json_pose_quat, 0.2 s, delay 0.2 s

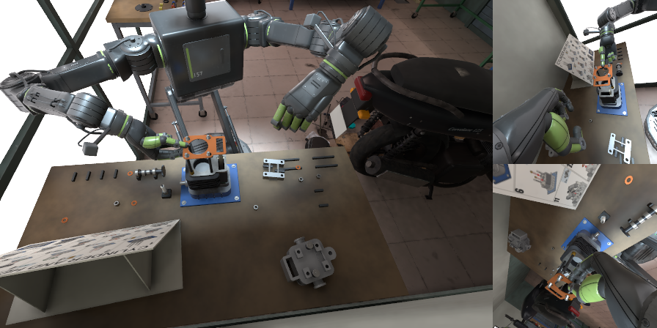R 428 -199 1013, 37 93 -5, 7 -8 -99, 0, tips 15 42 123, 23 53 125, 7 52 125, -10 43 56, -22 42 51. L 538 38 1105, -12 -5 -99, -25 97 -2, 18, tips 17 -24 106, 17 -71 108, 6 -43 74, -10 -40 66, -22 -39 59. Base. Camera 829 -229 1498, -48 27 -83, 44 90 3
{"right": {"position": [0.428, -0.199, 1.013], "rotation": [0.671, -0.717, 0.101, -0.161], "gripper": 0.000, "thumb": [0.015, 0.042, 0.123], "index": [0.023, 0.053, 0.125], "middle": [0.007, 0.052, 0.125], "ring": [-0.010, 0.043, 0.056], "little": [-0.022, 0.042, 0.051]}, "left": {"position": [0.538, 0.038, 1.105], "rotation": [0.061, 0.127, -0.990, 0.017], "gripper": 0.018, "thumb": [0.017, -0.024, 0.106], "index": [0.017, -0.071, 0.108], "middle": [0.006, -0.043, 0.074], "ring": [-0.010, -0.040, 0.066], "little": [-0.022, -0.039, 0.059]}, "base": [0.000, 0.000, 0.000]}

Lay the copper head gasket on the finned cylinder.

{"right": {"position": [0.428, -0.199, 0.987], "thumb": [0.021, 0.083, 0.096], "index": [0.018, 0.030, 0.113], "middle": [0.004, 0.030, 0.110]}, "left": {"middle": [0.007, -0.043, 0.074], "ring": [-0.010, -0.041, 0.066], "little": [-0.021, -0.039, 0.059]}}
